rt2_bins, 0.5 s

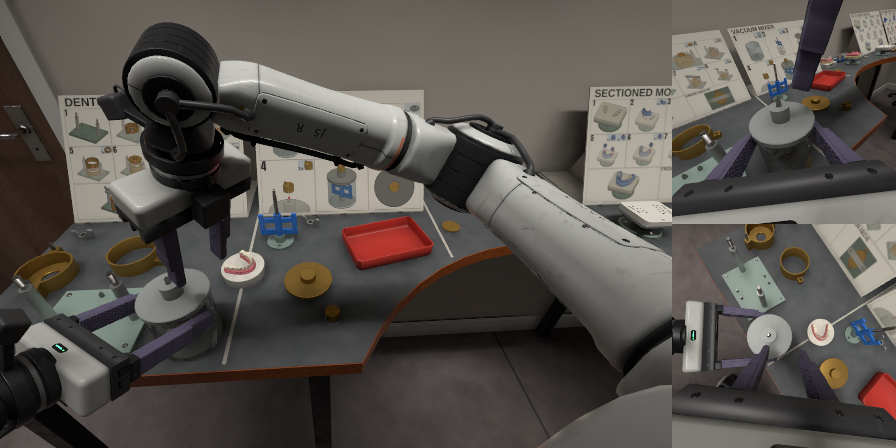R 511 -38 164, 29 12 -95, 40 -92 0, 54. L 530 8 76, 50 -78 -38, -84 -54 0, 95. Base. Head -30 37. Camera 145 -44 465, 69 -40 -60, -50 -86 0

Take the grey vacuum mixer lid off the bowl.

0 141 161 102 128 128 139 147 128 128 128 128 128 128 85 128 128 128 128 128
